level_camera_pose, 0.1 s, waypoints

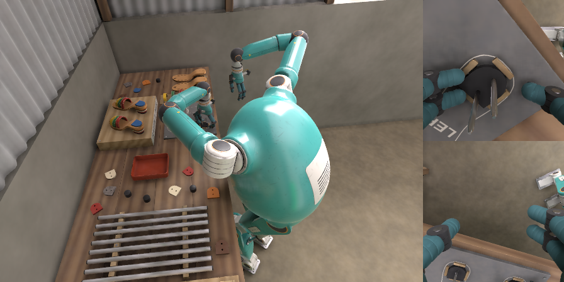R 108 843 1218, 1 100 0, 47 -1 -88, 72, tips 0 -45 146, 12 44 147, -12 44 146. L -73 936 1065, -1 100 -1, 76 0 -65, 55, tips 0 37 134, 12 -36 135, -12 -35 136. Base. Camera 956, -3 71 71, 100 4 0
R527711555501600500547499412072t500500500i500500500m500500500 L482734516499600499576500435055t500500500i500500500m500500500 B500500500

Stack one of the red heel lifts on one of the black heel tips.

R527711554501600500547499412071 L482733517499600499576500435056
